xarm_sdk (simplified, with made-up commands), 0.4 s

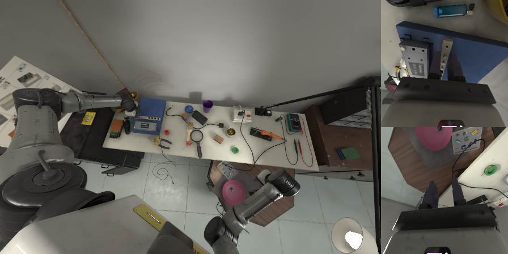R 384 -277 169, 0 0 -100, 34 94 0, 30. L 357 555 89, -1 0 -100, 90 44 -1, 18. Base. Head 32 68. Camera 208 30 867, 32 20 -93, 53 -85 0
right.set_servo_cartesian([383.8, -276.8, 168.6, -179.9, -0.1, 159.8])
right.set_gripper_position(274)
left.set_servo_cartesian([356.7, 555.3, 89.2, -179.7, 0.0, 116.2])
left.set_gripper_position(162)
base.move(0.0, 0.0, 0.0)
head.move(32.0, 67.9)

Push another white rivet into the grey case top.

right.set_servo_cartesian([383.9, -276.5, 168.6, -179.9, -0.1, 159.8])
left.set_servo_cartesian([358.2, 555.1, 80.3, -179.7, 0.0, 116.2])
head.move(31.9, 67.9)
